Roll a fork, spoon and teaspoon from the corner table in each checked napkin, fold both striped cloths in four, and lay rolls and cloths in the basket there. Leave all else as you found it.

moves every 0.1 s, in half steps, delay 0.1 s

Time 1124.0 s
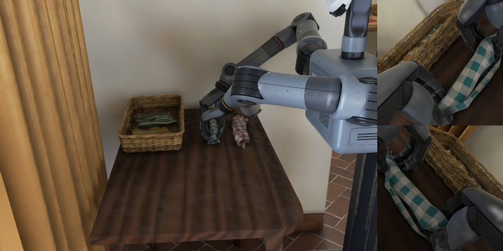C524 R518663624500600500406500465004t517532623i524558625m506547624r487548621e615572644 L517661588499600507593504465020t518478624i525439625m506442627r487448621e537582489

R498472500 L500476500
R500472498 L500474500t501488497r500502500
R500474498 L498474500m500502500
R498474498 L496474500i500503499m500502500e502480498
R498474498 L498474500t500493498i500504499m500503499r500501500
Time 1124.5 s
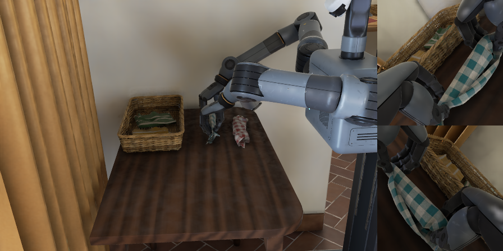C524 R518656625500600500406500465004t517532623i524558625m506547623r487548621e618571643 L517655587499600507593503464002t518466622i524444623m506450624r487450621e537579488

R500474498 L498474500r500502500
R500474498 L498474500i500504499m500504499
R500480498 L500480500t501492498
R500490498 L500490500
Lt501491498i500504499m500504498
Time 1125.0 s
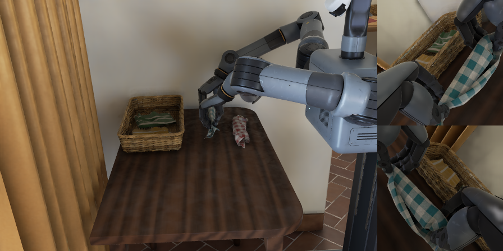C524 R517649624500600500406500465004t517532623i524558625m506547623r487548621e620570642 L517649587499600507593503464002t517467622i524445623m506451625r487452621e537575487

hold
hold
Lt501490497i500505499m500505498
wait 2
Lt501489497
hold
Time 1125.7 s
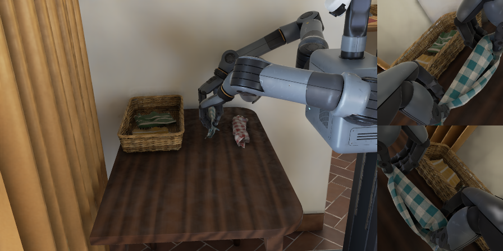C524 R517649624500600500406500465004t517532623i524558625m506547623r487548621e620570642 L516649588499600507593503464001t517467623i524446624m506451625r487452621e537575487

hold
Li500505498
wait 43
L500498500
hold
hold
hold
hold
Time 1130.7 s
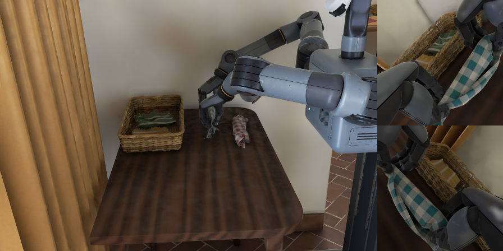C524 R517649624500600500406500465004t517532623i524558625m506547623r487548621e620570642 L516649588499600507593503464001t517466623i524446624m506451625r487452621e537575487

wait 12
R496476498 L496476498
R492452497 L492454499
R490446497 L488448497
R486452498 L484452498e505472491
R479460496 L478458499
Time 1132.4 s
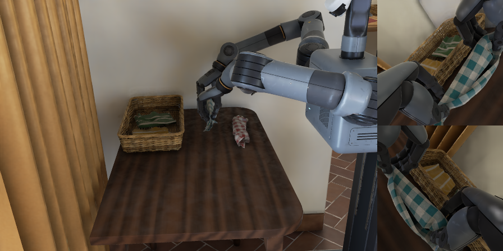C524 R515640624500600500406500465004t517532623i524558625m506547623r487548621e621569642 L514640587499600507593503464001t517466623i524446624m506451625r487452621e537572486

R475466497 L476466499
R471470495500498502500 L471470497500500502500
R465472496500498504500 L465470496500500504500
R459474495500500504500 L459474497500500504500
R455478495500500504500 L453480497500500504500
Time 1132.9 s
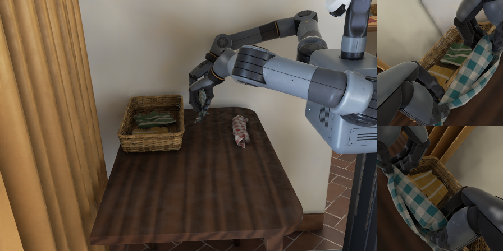C524 R507632623498600500406498465004t517532623i524558625m506547623r487548621e616569643 L506631586497600507593505464001t517466623i524446624m506451625r487452621e538568484

R451484496498498504500 L451484496500500504500
R451490496498498504500 L451488496501500506500
R453496495501500506500 L451494496501500508500e501498506
R453500495501500508500 L453498497499500508500
R453502497501500508500 L453500497499500508500
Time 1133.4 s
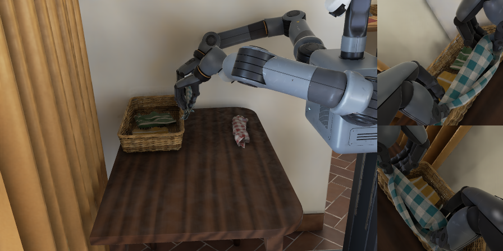C524 R493629622494600500406494465004t517532623i524558625m506547623r487548621e605568644 L492628585492599507593509464001t517466623i524447624m506451625r487452621e538568484

R453504495501498508500 L453504497501500508500
R453504495501498508500 L453504495501498508500
R453506495501500510500 L453502495501500508500
R457508497501500510500 L457504497501500508500
R459510497499500508500 L460508499501500508500
